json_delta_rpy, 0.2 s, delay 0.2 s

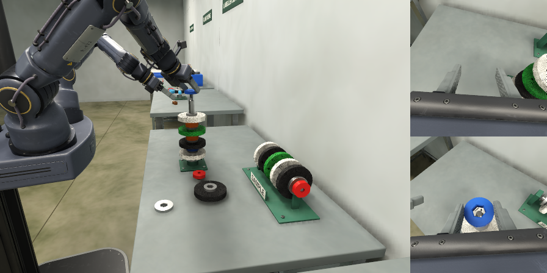R 540 7 323, 63 41 -66, 55 -84 0, 49. L 506 199 266, 76 -1 -64, -1 -100 0, 59. Base. Camera 247 -937 467, 33 89 -32, 94 -35 0

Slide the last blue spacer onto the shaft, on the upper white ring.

{"right": {"position": {"x": -0.4, "y": 0.0, "z": -16.6}, "grip": 0.36}, "left": {"position": {"x": -0.1, "y": -0.3, "z": 0.1}, "grip": 0.53}}
